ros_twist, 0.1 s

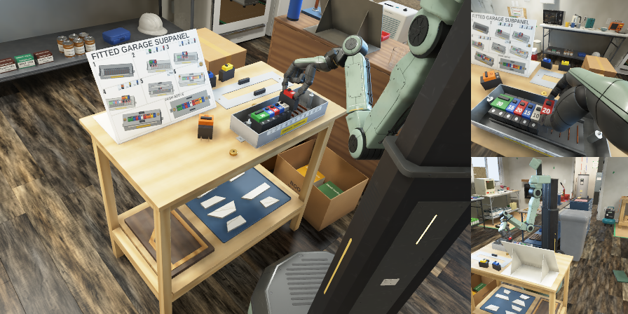R 483 183 127, -29 41 -86, 82 57 0, 23, tips 19 27 148, 20 84 150, 8 54 76, -13 52 68. Base. Camera -681 572 797, 75 -14 -64, -9 -99 10

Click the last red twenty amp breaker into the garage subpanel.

twist: {linear: {x: -0.004, y: 0.006, z: -0.087}, angular: {x: 0.00, y: 0.00, z: 0.00}}
gripper: {position: 0.008}
thumb: {thumb_x: 0.000, thumb_y: 0.000, thumb_z: 0.000}
index: {index_x: 0.000, index_y: 0.000, index_z: 0.000}
middle: {middle_x: 0.000, middle_y: 0.000, middle_z: 0.000}
ring: {ring_x: 0.000, ring_y: 0.000, ring_z: 0.000}
cmd_vel: {linear: {x: 0.000, y: 0.000}, angular: {z: 0.00}}
